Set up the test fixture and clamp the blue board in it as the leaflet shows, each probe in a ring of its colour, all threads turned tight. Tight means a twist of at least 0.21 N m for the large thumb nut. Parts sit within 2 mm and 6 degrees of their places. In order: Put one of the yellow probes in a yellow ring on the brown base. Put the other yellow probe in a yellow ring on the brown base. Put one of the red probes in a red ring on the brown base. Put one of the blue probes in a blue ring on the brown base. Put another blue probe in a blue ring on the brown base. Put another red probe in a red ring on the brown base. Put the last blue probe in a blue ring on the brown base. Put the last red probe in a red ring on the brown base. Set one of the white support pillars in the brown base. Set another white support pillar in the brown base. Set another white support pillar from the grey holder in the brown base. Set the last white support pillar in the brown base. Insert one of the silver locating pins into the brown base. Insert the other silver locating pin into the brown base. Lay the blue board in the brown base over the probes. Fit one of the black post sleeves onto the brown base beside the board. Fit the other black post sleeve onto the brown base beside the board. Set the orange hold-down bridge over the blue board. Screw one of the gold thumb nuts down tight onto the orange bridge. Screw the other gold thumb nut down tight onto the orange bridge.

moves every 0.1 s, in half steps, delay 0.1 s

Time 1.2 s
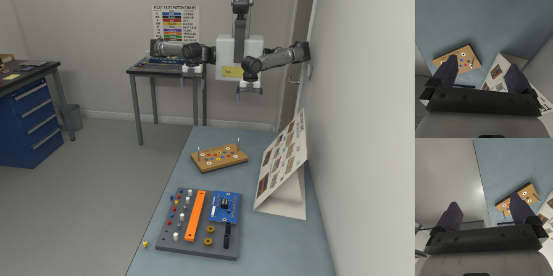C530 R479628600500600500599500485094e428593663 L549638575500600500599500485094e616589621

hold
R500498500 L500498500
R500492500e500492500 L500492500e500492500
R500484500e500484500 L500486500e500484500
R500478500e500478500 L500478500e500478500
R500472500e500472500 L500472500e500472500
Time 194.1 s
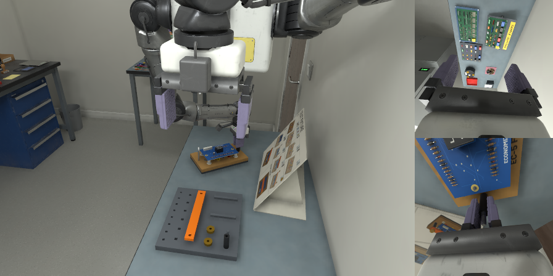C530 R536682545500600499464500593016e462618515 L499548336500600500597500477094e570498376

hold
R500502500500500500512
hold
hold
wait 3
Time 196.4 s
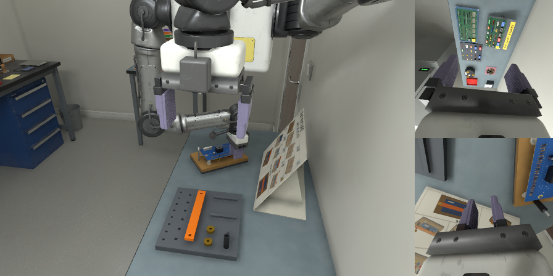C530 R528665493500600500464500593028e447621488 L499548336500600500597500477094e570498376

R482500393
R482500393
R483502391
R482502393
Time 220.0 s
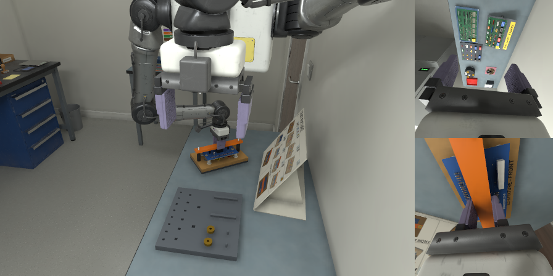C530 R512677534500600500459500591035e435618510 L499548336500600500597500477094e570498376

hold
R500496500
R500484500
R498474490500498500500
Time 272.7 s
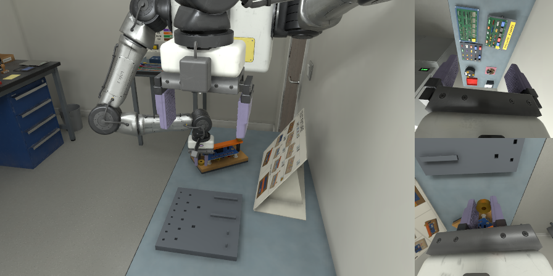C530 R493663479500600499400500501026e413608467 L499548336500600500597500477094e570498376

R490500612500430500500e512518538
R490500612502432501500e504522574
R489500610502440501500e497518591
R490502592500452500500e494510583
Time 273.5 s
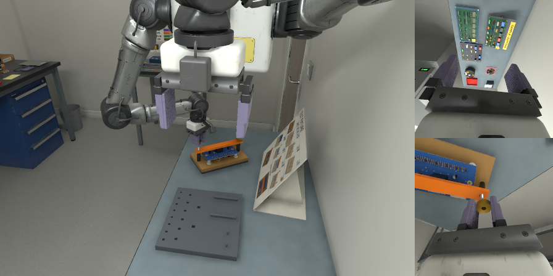C530 R488665522500600500436500423026e413613490 L499548336500600500597500477094e570498377

R501514503e494498520
R500508500e493496517
Re494496515
hold
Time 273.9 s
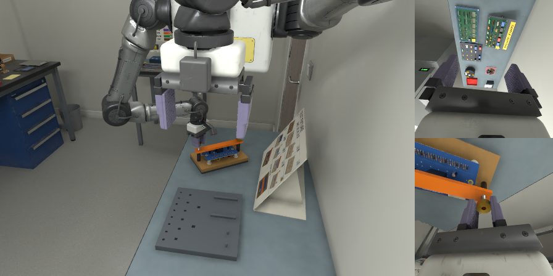C530 R488668523500600500438500421026e412612495 L499548336500600500597500477094e570498377

hold
hold
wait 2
R498502499
R498506499
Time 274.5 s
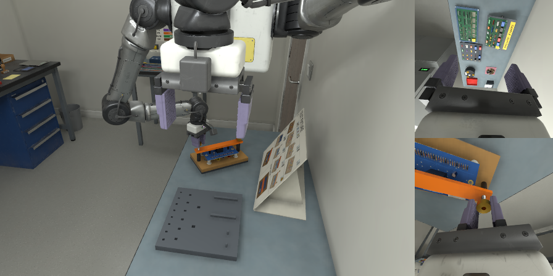C530 R488668523500600500438500421026e412612496 L499548336500600500597500477094e570498377

R498510499
R500510500
R500510500
R500510500
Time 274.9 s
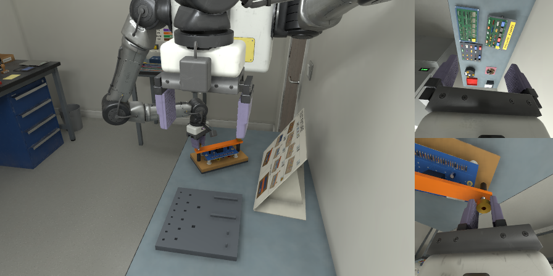C530 R488670523500600500438500421026e412612496 L499548336500600500597500477094e570498377

R500510500
R500510500
hold
hold
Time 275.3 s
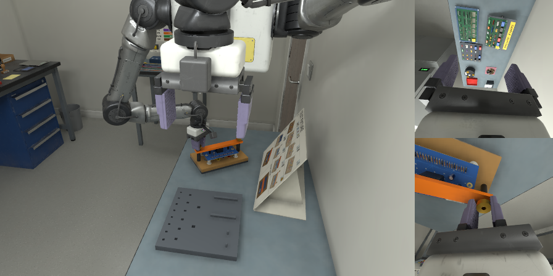C530 R488672523500600500438500421026e412612495 L499548336500600500597500477094e570498377

R498502499
hold
R498502499500524500500
R500502500500570500500
R498502499500604500500
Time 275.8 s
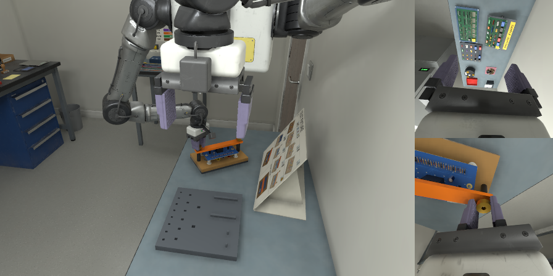C530 R488672523500600500429500430026e412612497 L499548336500600500597500477094e570498377

R498502499500616500500
R498502499500616500500
R498502499500616500500
R498502499500618500500
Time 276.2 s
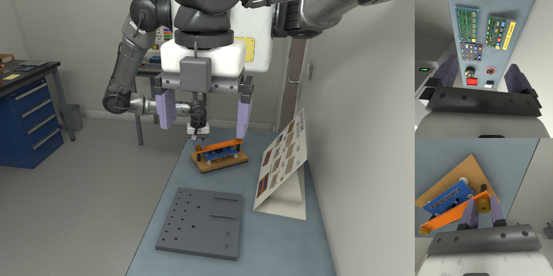C530 R488672523500600500400500505026e409608513 L499548336500600500597500477094e570498377

R498502499500616500500
R498502499500618500500
R498502499500616500500e509478559
R498502499500616500500
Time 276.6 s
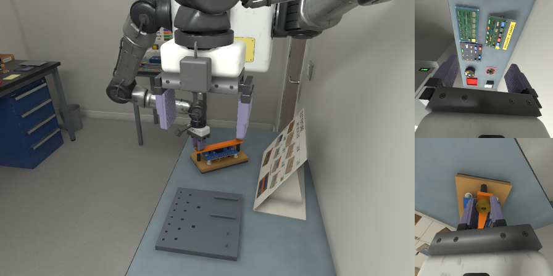C530 R489672523500600500438501578026e410603528 L499548336500600500597500477094e570498376

R496502498500616500500
R496502500500616500500
R497502501500618500500
R497502501502616501500
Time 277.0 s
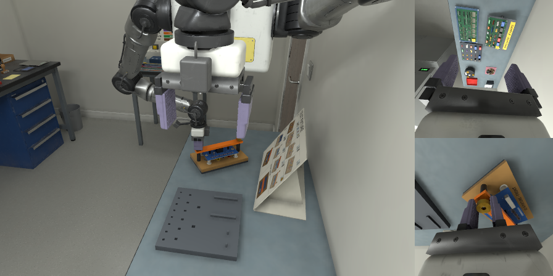C530 R489672523500600499517500599026e413598541 L499548336500600500597500477094e570498377

R497502501502616501500e532474555
R497502501500616500500
R497502501500618500500
R497502501500616500500
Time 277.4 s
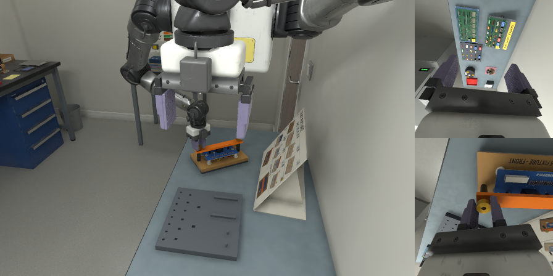C530 R489672523500600499585500553026e420592553 L499548336500600500597500477094e570498377

R497502501502616501500
R497502501503616499500e560464550
R497502501500616500500e555468541
R497502501500616500500e535480523
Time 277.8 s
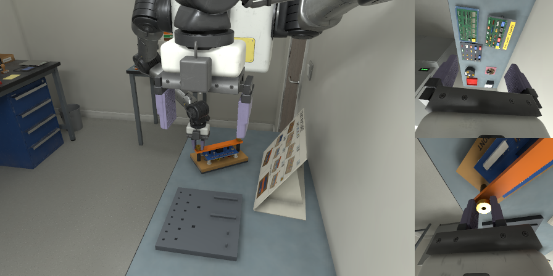C530 R488672523500600500596500472026e431584565 L499548336500600500597500477094e570498377

R499502502500616500500e516492508
R499502502500618500500e505498503
R499502502500618500500e504500502
R499502502500592500500e503502499
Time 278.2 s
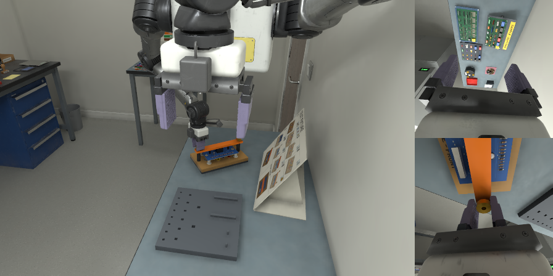C530 R488672523500600500542499409026e436582568 L499548336500600500597500477094e570498376

R500502500500546500500
hold
hold
R500500500500500500500
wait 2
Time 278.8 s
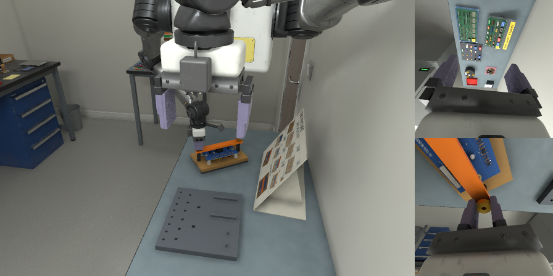C530 R488672523500600500512500401026e437581569 L499548336500600500597500477094e570498377

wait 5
R500500500500500500510
R500500500500500500508
hold
hold
hold
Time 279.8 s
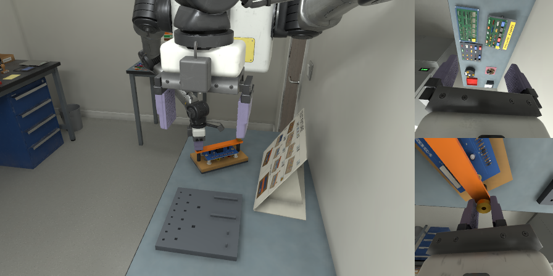C530 R488672523500600500512500401031e437581569 L499548336500600500597500477094e570498377

R500500500500468500500
R500502500500420500500
R498502499500388500500e432542445
R498502499500378500500
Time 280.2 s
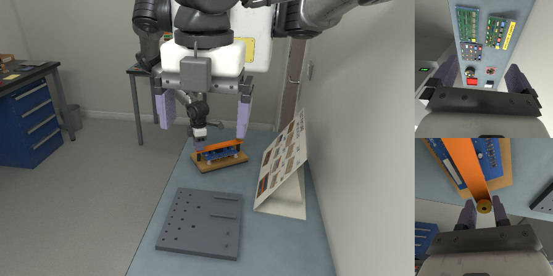C530 R488672523500600499537499407034e433584566 L499548336500600500597500477094e570498377

R498502499500378500500
R502500501500378500500e450536437
R500500500502378501500
R498500499502378501500
